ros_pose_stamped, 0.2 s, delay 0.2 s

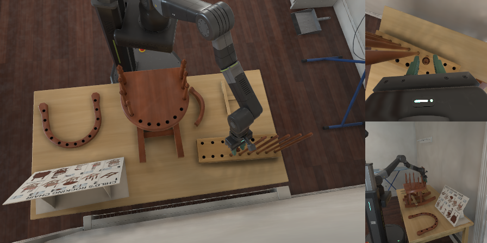R 530 -611 169, 24 -29 -92, -77 -63 0, 36. Base. Camera 231 -891 1303, 3 32 -95, 99 12 7
pose: {position: {x: 0.5304, y: -0.6113, z: 0.1687}, orientation: {x: 0.886, y: -0.420, z: 0.176, w: 0.082}}
gripper: {position: 0.0358}
base: {forward: 0.0000, left: 0.0000, turn_left: 0.000}

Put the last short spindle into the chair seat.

pose: {position: {x: 0.5313, y: -0.6112, z: 0.1645}, orientation: {x: 0.885, y: -0.424, z: 0.175, w: 0.082}}
gripper: {position: 0.0000}
